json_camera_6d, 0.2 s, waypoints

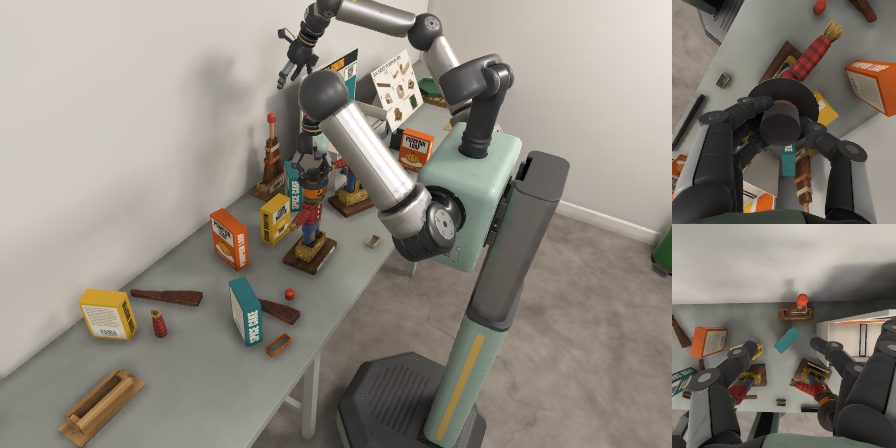R -156 -465 1514, -44 57 69, 44 -53 72, 62, tips 0 -41 145, 23 102 129, 0 39 147, -23 102 129. L -71 -145 1391, -4 77 63, -99 6 -13, 35, tips 0 23 143, 23 -20 145, 0 -30 146, -23 -13 143. Base. Camera 1095, 6 -77 -63
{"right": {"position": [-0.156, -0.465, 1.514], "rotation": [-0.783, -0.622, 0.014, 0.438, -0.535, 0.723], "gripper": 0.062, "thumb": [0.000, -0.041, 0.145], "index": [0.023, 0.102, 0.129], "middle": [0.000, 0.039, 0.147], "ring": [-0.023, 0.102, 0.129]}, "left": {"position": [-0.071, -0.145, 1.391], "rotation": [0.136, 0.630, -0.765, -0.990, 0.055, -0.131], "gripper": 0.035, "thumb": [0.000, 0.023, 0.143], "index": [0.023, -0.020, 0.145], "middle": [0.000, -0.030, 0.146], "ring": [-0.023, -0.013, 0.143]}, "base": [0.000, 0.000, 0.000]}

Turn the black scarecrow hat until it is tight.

{"right": {"position": [-0.157, -0.466, 1.514], "rotation": [-0.783, -0.622, 0.014, 0.438, -0.534, 0.723], "gripper": 0.062, "thumb": [0.000, -0.041, 0.145], "index": [0.023, 0.102, 0.129], "middle": [0.000, 0.039, 0.147], "ring": [-0.023, 0.102, 0.130]}, "left": {"position": [-0.069, -0.138, 1.396], "rotation": [-0.115, 0.618, -0.778, -0.992, -0.105, 0.064], "gripper": 0.020, "thumb": [0.000, 0.004, 0.136], "index": [0.023, -0.013, 0.143], "middle": [0.000, -0.012, 0.142], "ring": [-0.023, -0.013, 0.143]}, "base": [0.000, 0.000, 0.000]}
